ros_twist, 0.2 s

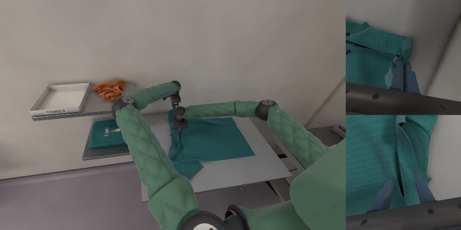R 805 188 57, 0 0 -100, -5 100 0, 43. L 973 208 154, 1 0 -100, 100 5 1, 3. Base. Camera 22 332 966, 73 -9 -67, -11 -99 2

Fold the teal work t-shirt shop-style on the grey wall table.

right_twist: {linear: {x: -0.016, y: 0.006, z: -0.004}, angular: {x: 0.00, y: 0.00, z: 0.00}}
right_gripper: {position: 0.043}
left_twist: {linear: {x: 0.000, y: 0.000, z: 0.000}, angular: {x: 0.00, y: 0.00, z: 0.00}}
left_gripper: {position: 0.000}
cmd_vel: {linear: {x: 0.000, y: 0.000}, angular: {z: 0.00}}
